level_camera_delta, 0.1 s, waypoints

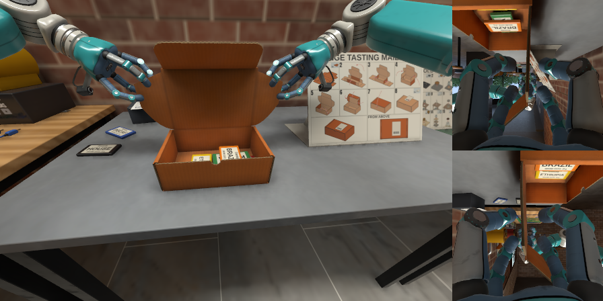R 124 75 412, -78 62 -7, -37 -55 -75, 39, tips 0 -26 123, 25 0 123, 0 26 123, -25 0 123. L -194 71 384, 79 60 7, -49 55 67, 38, tips 0 26 123, 26 0 123, 0 -26 124, -26 0 123. Base. Head 0 33. Camera 1045, 0 54 84, 100 0 0

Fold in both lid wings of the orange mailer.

R500500500t500500500i500500499m500500500r500500500 L499499500500500500501t500500500i499500499m500500500r500500500 B500500500 E499500
